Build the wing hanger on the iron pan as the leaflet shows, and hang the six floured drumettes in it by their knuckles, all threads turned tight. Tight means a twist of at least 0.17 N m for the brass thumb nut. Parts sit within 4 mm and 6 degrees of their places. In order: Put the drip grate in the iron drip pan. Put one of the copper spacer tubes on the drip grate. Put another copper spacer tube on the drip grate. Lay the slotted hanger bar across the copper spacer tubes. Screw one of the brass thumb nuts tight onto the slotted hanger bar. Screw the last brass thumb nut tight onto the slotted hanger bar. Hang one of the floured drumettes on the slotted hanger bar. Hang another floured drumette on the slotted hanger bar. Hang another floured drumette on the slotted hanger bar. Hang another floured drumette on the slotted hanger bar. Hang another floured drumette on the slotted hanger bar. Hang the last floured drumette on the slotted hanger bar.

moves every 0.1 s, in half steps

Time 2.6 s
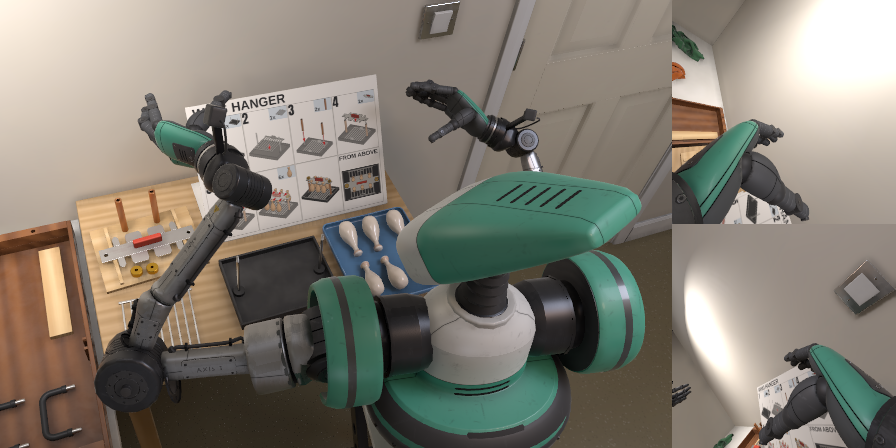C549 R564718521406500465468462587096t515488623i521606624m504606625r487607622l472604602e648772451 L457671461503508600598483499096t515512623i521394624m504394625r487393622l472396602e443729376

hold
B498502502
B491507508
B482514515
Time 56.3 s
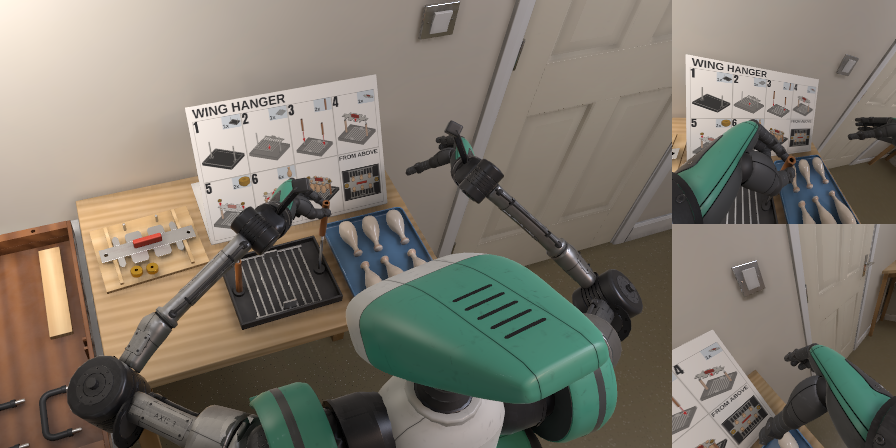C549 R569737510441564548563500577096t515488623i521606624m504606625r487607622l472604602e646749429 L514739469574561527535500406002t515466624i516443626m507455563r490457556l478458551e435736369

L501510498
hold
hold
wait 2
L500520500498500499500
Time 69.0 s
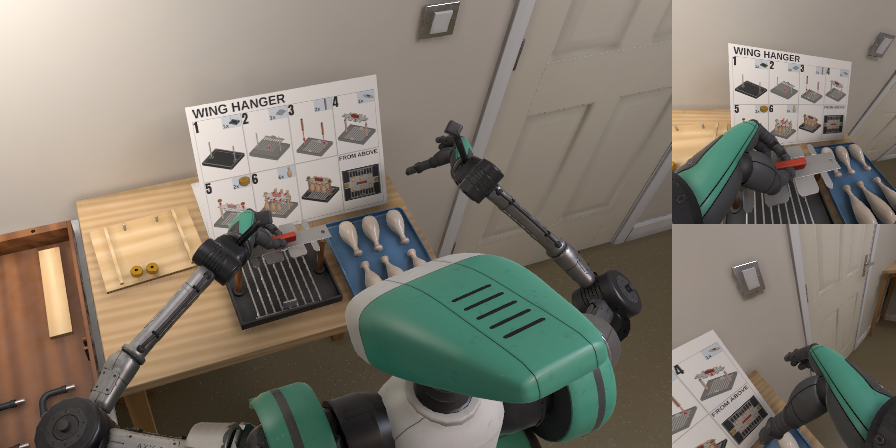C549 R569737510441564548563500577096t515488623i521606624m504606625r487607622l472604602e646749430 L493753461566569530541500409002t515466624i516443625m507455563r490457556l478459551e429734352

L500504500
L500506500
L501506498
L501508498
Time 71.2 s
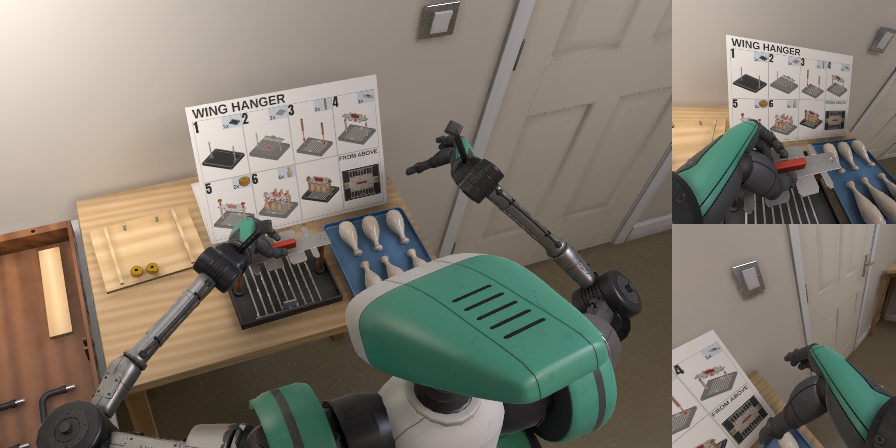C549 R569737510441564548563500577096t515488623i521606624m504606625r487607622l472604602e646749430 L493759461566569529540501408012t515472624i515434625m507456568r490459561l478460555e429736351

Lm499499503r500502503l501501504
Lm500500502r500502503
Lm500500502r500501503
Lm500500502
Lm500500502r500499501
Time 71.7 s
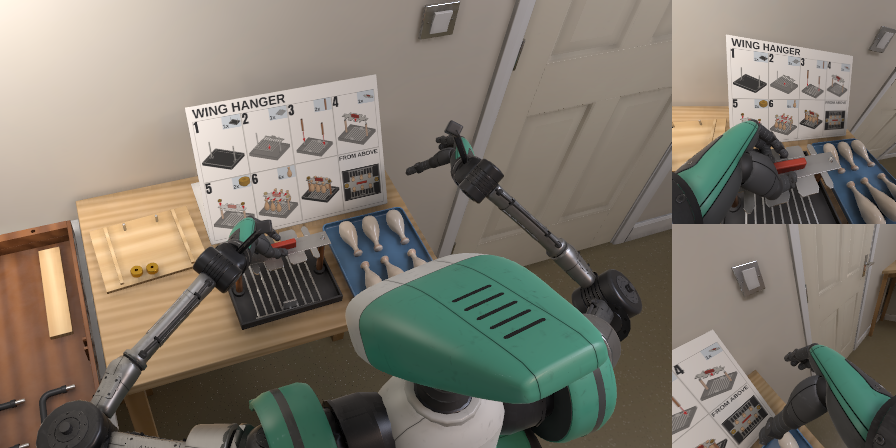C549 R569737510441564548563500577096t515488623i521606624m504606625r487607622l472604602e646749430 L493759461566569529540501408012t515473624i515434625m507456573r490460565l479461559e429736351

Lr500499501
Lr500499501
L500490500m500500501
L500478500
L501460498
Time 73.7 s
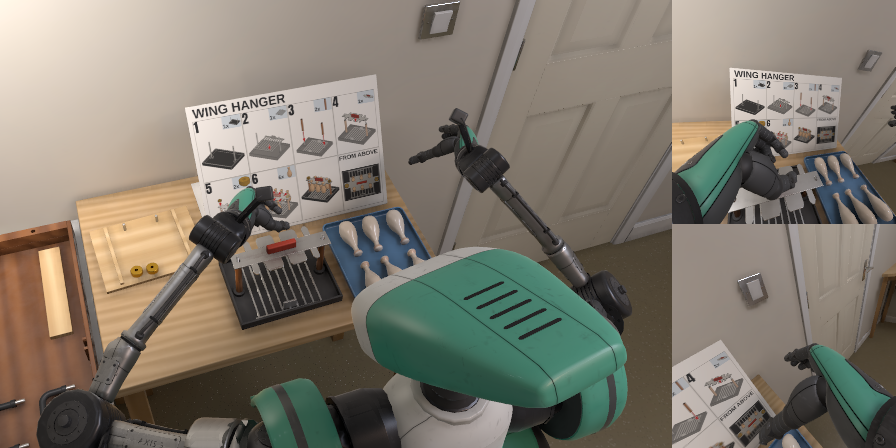C549 R569728509440564549563500577096t515488623i521606624m504606625r487607622l472604602e640748428 L494736461566569530540501408012t515473624i515434625m507456574r490460566l479461559e431729353

R500450500e473474490 L499450502e513470500
R499454502e476472489 L499456502e512470499
R499458502e476472489 L500458500e513470498
R500454500e476472489 L500454500e512468499
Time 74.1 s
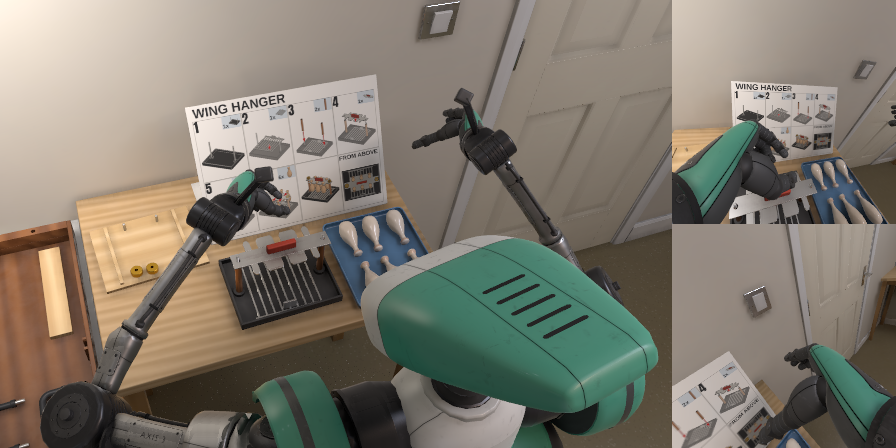C549 R569718510440564549563500577096t515488623i521606624m504606625r487607622l472604602e634743427 L494727461566569529540501408012t515473624i515434625m507456574r490460566l479461559e434723353

R500458500e479472489 L500456500e512468499
R500458500e476472489 L500460500e512470499
R499458502e472474489 L500460500e513474500
R499458502e467476489 L499458502e515476501
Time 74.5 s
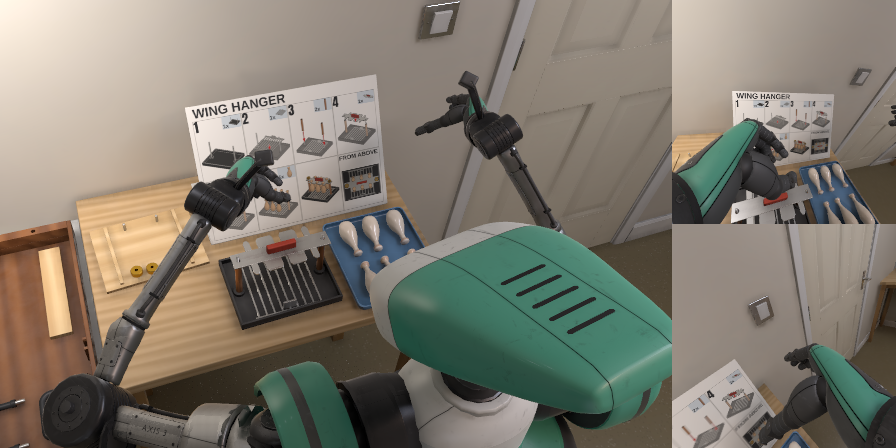C549 R569709510440564549563500577096t515488623i521606624m504606625r487607622l472604602e629737425 L494718461566569529540501408012t515473624i515434625m507456574r490460566l479461559e436717353

R497466501e467480485 L499466502e515478501
R500480500e467490482 L500480500e514488499
Re472504485 L500494500e512500499
Le506506501
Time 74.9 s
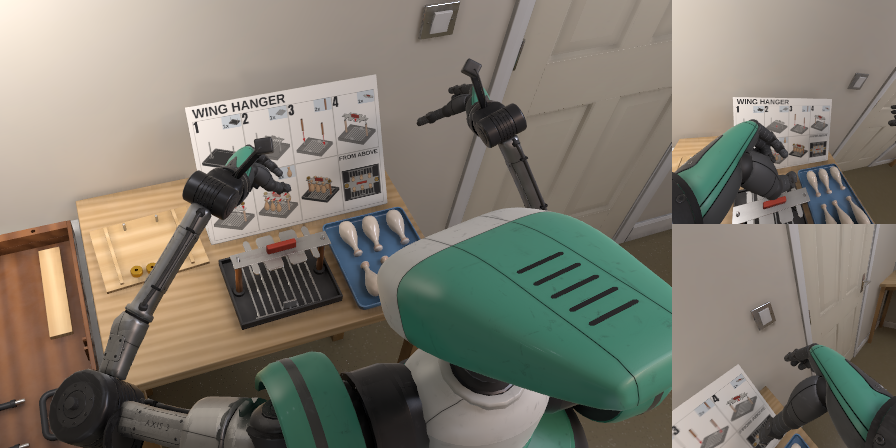C549 R569705510440564548563500577096t515488623i521606624m504606625r487607622l472604602e623735421 L493713461566569530540501408012t515473624i515434625m507456574r490460566l479461559e439714353

hold
R499496502
hold
hold
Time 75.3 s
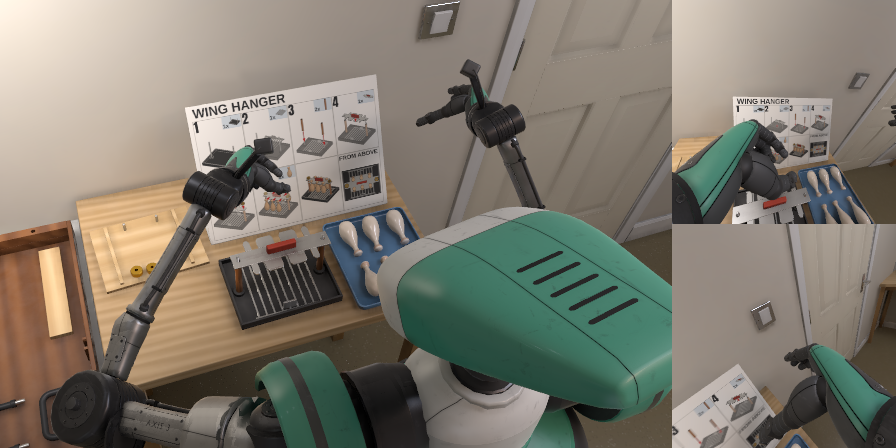C549 R569705510441564548563500577096t515488623i521606624m504606625r487607622l472604602e622735421 L493714462566569529540501408012t515473624i515434625m507456574r490460566l479461559e439715353

Lt500502501i500496501m499500503
Lt500513502i500484502m499499516
Lt500527501i502473501m498481538
Lt500533499i505469499m499450546
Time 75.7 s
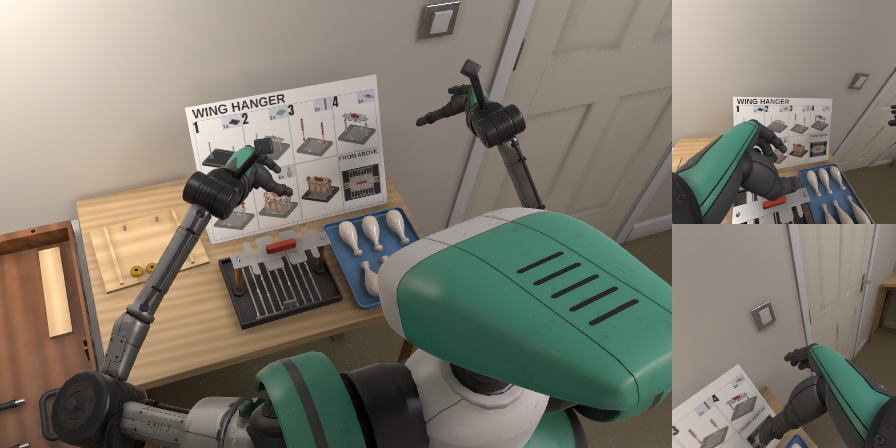C549 R569705510441564549563500577096t515488623i521606624m504606625r487607622l472604602e622735421 L493713461566569530540501408033t515485626i515418628m505454593r490460566l479461559e439715353

Lt500527497i506478497m499445533
Li507486497m502462513
Lm502479500
Lt500502499
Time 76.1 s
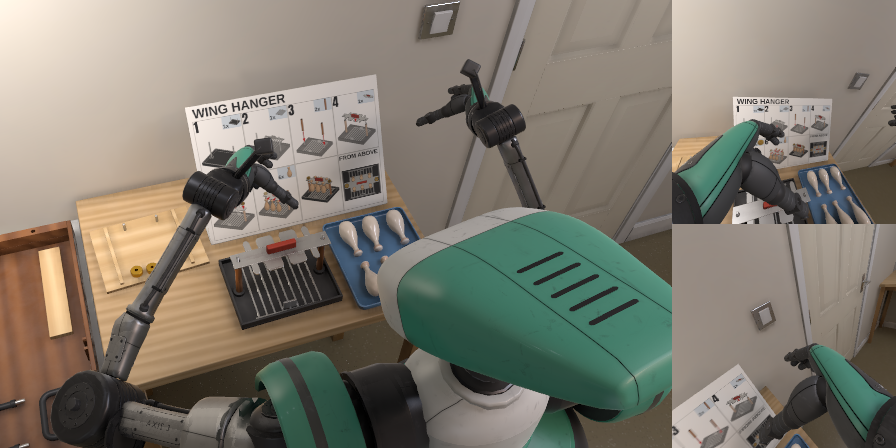C549 R569705510440564549563500577096t515488623i521606624m504606625r487607622l472604602e622735421 L493713461566569530540501408096t515511623i523394624m506400626r490460566l479461559e439715353

L500500500t500499500i500502501m500496499
L485508508497500505500
L465518518494500511500t500496501i500505501m500502500
L450526525492502514500t500495502i500502501
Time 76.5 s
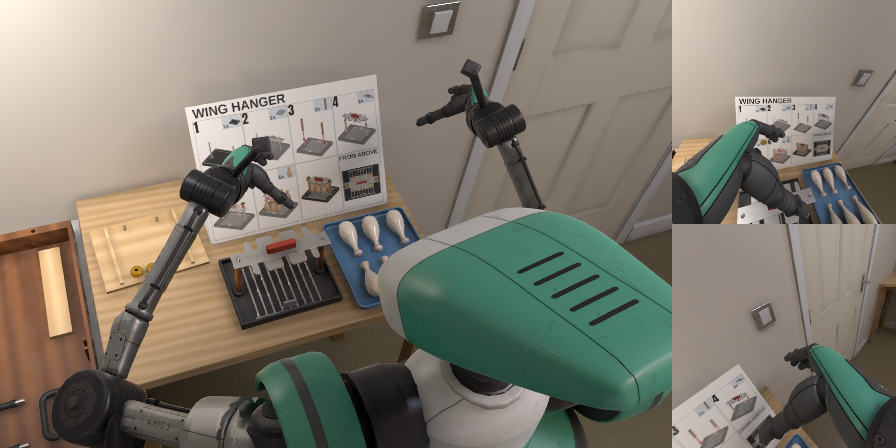C549 R569705510440564549563500577096t515488623i521606624m504606625r487607622l472604602e622735421 L490715463563572528540501408096t515510623i523397625m506396625r490460566l479461559e439714354

L446528528494502515500t500490502i500503501m500504501r500500499l500500499
L444530529493500517500t500497500i500503500m500504500r500500501l500500501
L444530529493500517500t500499500i500502500m500501500r499500500l500500501
L444530529493500517500i500498499m500500499r500500501
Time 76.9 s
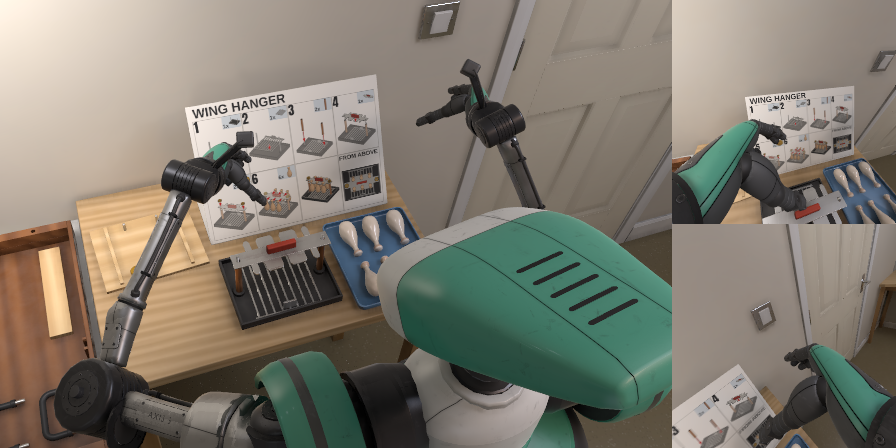C549 R569705510441564549563500577096t515488623i521606624m504606625r487607622l472604602e622735421 L479722468555580524539501408088t515504625i523401626m506399625r490460566l479461560e440713357

L446530528493500517500t500497500i500502500m500505500
L445530527493500517500i500504500
L446532525493500517500i500506500m500506501
L445532522495500518500t500497499m500505500
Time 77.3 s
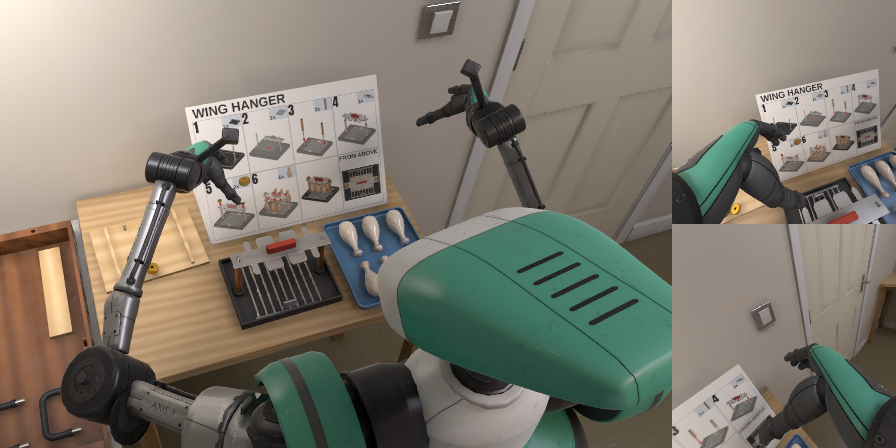C549 R569705510441564549563500577096t515488623i521606624m504606625r487607622l472604602e622735421 L467728474546587519538500408081t515501625i523404626m506404625r490460566l479461560e441712361

L448536517495500518500t500497500i500504500m500505500
L450536512493500517500t500496500i500504500m500505500
L452538508493500517500t500495500i500504500m500505500
L452542501493500517500i500504500m500505500
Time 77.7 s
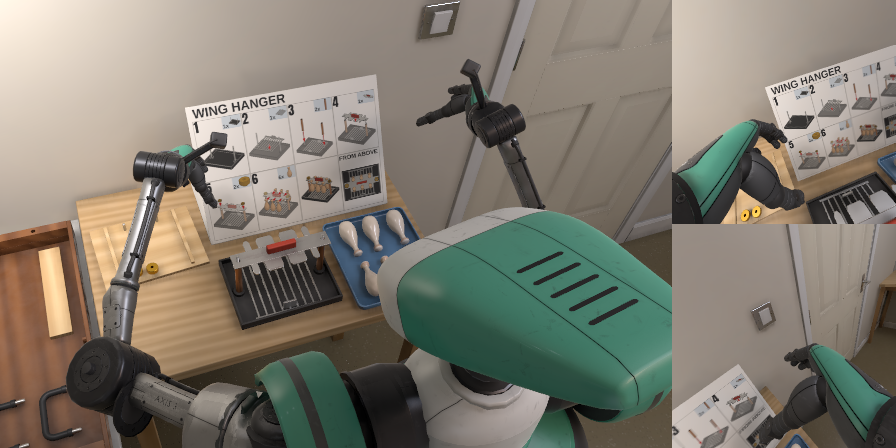C549 R569705510441564549563500577096t515488623i521606624m504606625r487607622l472604602e622735421 L456736476536592515538500407071t515496625i523409626m506410625r490460566l479461560e442711364

L454544496493500517500t500496500i500504500m500505500
L456546490493500517500t500496500i500504500m500505500
L457548486493502517500t500496500i500504500m500505500
L458552482493502517500t500496500i500504500m500505500
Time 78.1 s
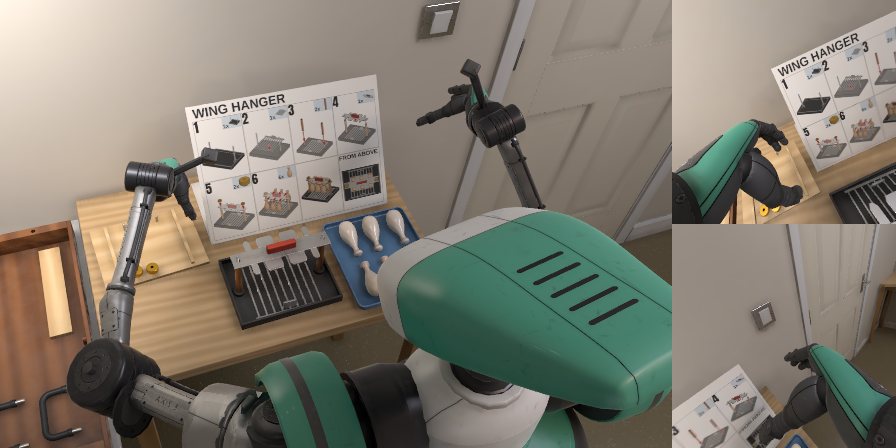C549 R569705510441564549563500577096t515488623i521606624m504606625r487607622l472604602e622735421 L447746475525596510537500407061t515491624i523414626m506417625r491460566l479461560e442712363

L459552478493500517500t500496500i500504500m500505500
L459550478495500518500t500496500i500504500m500505500
L460552476493500517500t500496500i500505500m500505500
L459552478493502517500t500496500i500505500m500505500
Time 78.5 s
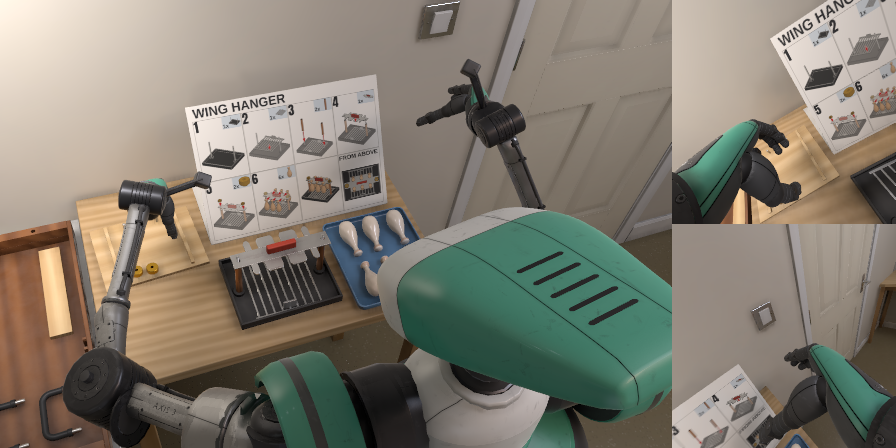C549 R569705510440564549563500577096t515488623i521606624m504606625r487607622l472604602e622735421 L438757470514599505536500407050t515487624i523419626m506423625r491460566l479461560e441713360

L459552478493500517500t500496500i500505500m500505500e495502488
L461558479493500517500t500496500i500505500
L464566478494500515500t500496500i500505500m500503500
L475564484496502512500t500496500i500505500
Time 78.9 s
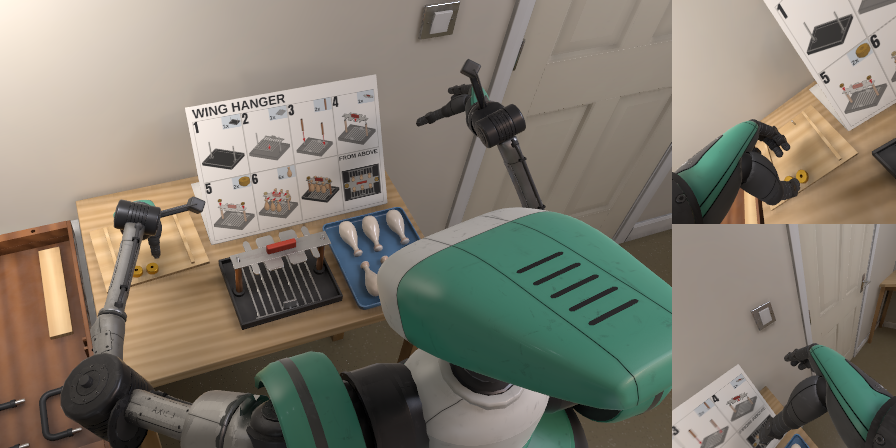C549 R569705510440564549563500577096t515488623i521606624m504606625r487607622l472604602e622735421 L430769465503600501536500407040t515482624i523426626m506428625r491460566l479461560e441715358

L486554492t500496500
L496534498499500502500t500496499m500502499r500500499l500500499
Lt500499500m501500500r499500500
Lt500499500
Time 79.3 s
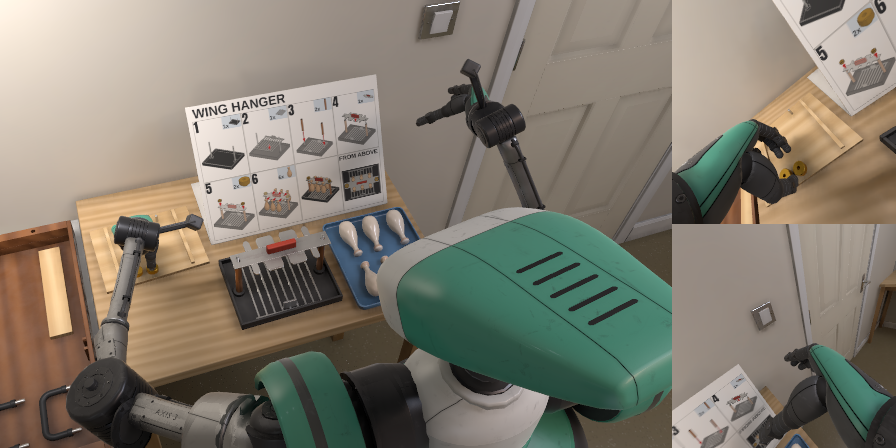C549 R569705510441564549563500577096t515488623i521606624m504606625r487607622l472604602e622735421 L428776464500600500535500406033t515478624i523429626m506430625r490460566l478461559e442717358

hold
Lm500499500
Ll501500500
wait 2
L504512497
L505524496
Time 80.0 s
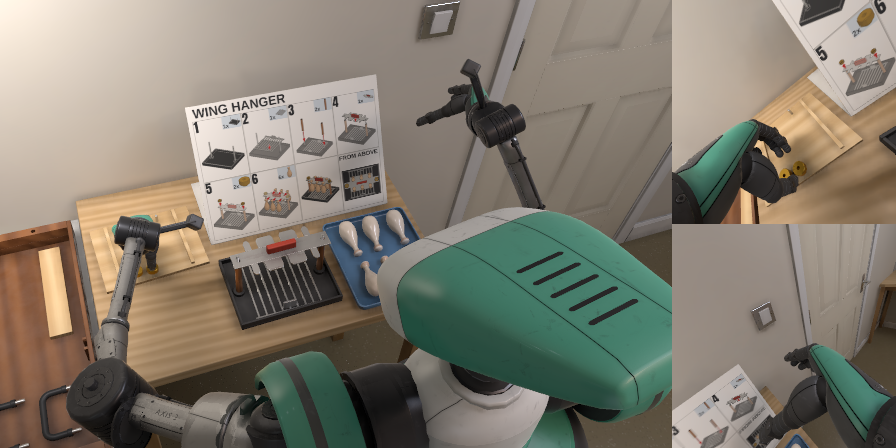C549 R569705510440564549563500577096t515488623i521606624m504606625r487607622l472604602e622735421 L428777464500600500535500406034t515478624i523429626m507428625r490460566l479461559e442717358

L505536496
L501536498
L500530500
L500520500
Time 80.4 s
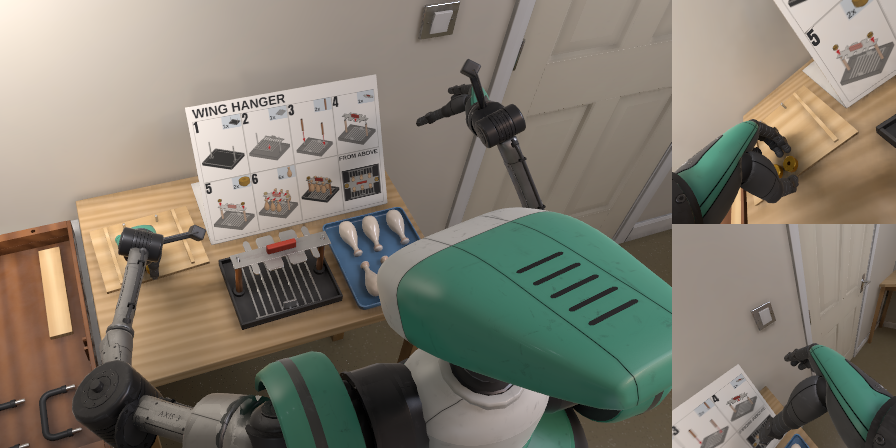C549 R569705510441564549563500577096t515488623i521606624m504606625r487607622l472604602e622735421 L429784464500600499535499406034t515478624i523429626m507428625r490460566l479461559e444720358

L502510501
hold
hold
Lt500498500i500503500m500503500
Lt500495500i500505500m500505500
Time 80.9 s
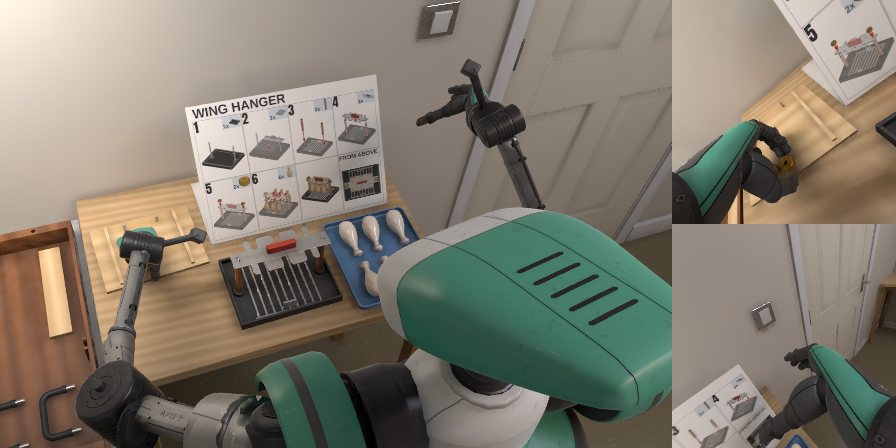C549 R569705510440564549563500577096t515488623i521606624m504606625r487607622l472604602e622735421 L429785464500600500535500406033t515477624i523430626m507429625r490460566l479461559e444720358

Li500506500m500505500
Lt500496500i500506500m500505500
Lt500496500i500506500m500505500
Lt500496500i500506500m500505500
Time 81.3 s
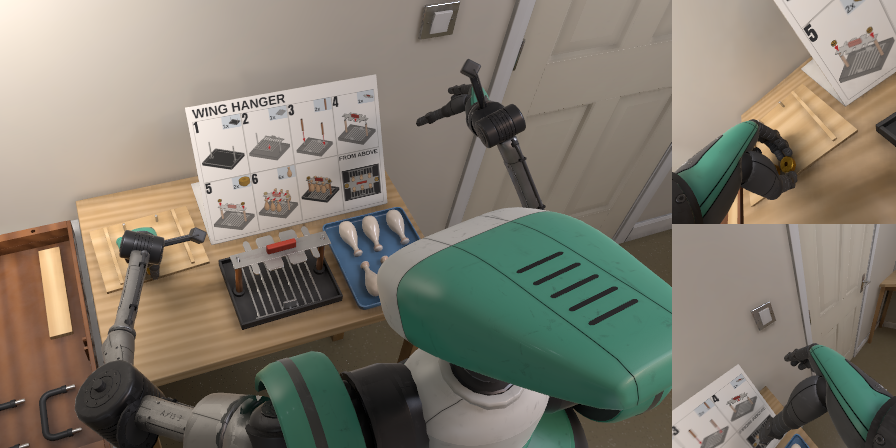C549 R569705510440564549563500577096t515488623i521606624m504606625r487607622l472604602e622735421 L429785464500600500535500406021t515472624i523437626m507435625r490460566l479461559e444720358

Lt500496500i500506500m500505500
Lt500497499i500502499m500501499
Lt501492497i500502498m499502498r500500498l500500499
Lt501488497i499504498m499504498r500500497l500500497
